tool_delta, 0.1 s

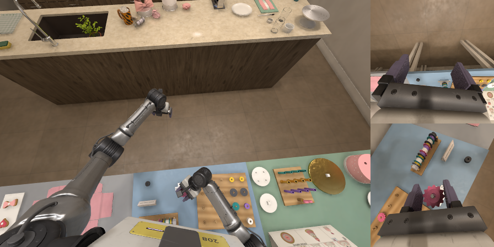R -15 778 -99, -56 67 -49, -66 0 75, 46. L -142 730 353, 0 100 0, 99 0 -15, 94. Base. Camera 1002, 0 93 36, 100 0 0

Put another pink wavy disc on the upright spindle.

R484501510500509500496 L500500500 B500500500
